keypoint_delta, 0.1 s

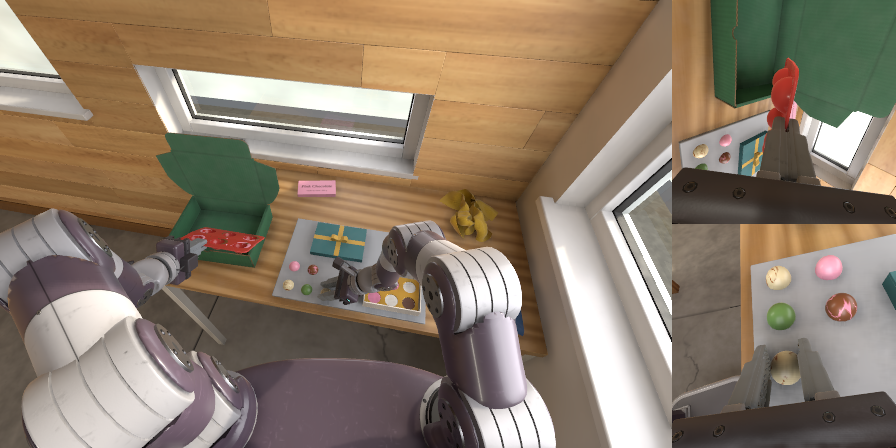R -34 869 404, -72 68 13, 19 1 98, 31. L -344 646 426, 16 57 81, 11 -82 56, 2. Base. Camera 898, 0 80 61, 100 0 0

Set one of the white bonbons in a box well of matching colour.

R501483500501500504500500496 L500500500500503498501496503 B500500500
